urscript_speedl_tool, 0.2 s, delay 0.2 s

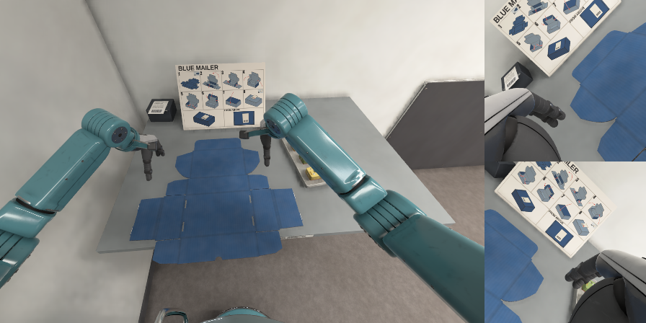R 73 433 441, 0 100 -1, 0 1 100, 96, tips 15 -12 123, 21 106 124, 4 106 125. L -282 479 416, 0 99 -14, 1 -14 -99, 96, tips 15 12 123, 21 -106 124, 4 -106 125. Base. Head 0 48. Camera 644, 0 75 67, 100 0 0

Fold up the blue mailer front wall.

speedl(in_tool([0.000, 0.000, 0.000, 0.00, 0.00, 0.00]), a=5) # right
rq_move(0) # right
set_thumb([0.000, 0.000, 0.000]) # right
set_index([0.000, 0.000, 0.000]) # right
set_middle([0.000, 0.000, 0.000]) # right
speedl(in_tool([0.000, 0.000, 0.000, 0.00, 0.00, 0.00]), a=5) # left
rq_move(0) # left
set_thumb([0.000, 0.000, 0.000]) # left
set_index([0.000, 0.000, 0.000]) # left
set_middle([0.000, 0.000, 0.000]) # left
set_base([-0.014, -0.009, 0.07])
set_head([0.00, 0.00])
